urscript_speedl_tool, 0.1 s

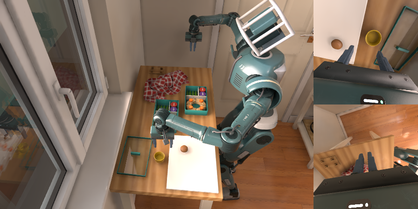R 225 945 1522, 1 100 0, 99 -1 -11, 13. L 4 1016 756, 2 100 0, -100 2 6, 68. Base. Camera 1099, -2 70 72, 100 3 0

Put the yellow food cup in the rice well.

speedl(in_tool([0.000, 0.000, 0.000, 0.00, 0.00, 0.00]), a=5) # right
rq_move(226) # right
speedl(in_tool([0.070, 0.043, 0.070, 0.01, -0.03, 0.08]), a=5) # left
rq_move(97) # left
set_base([0.000, 0.000, 0.00])
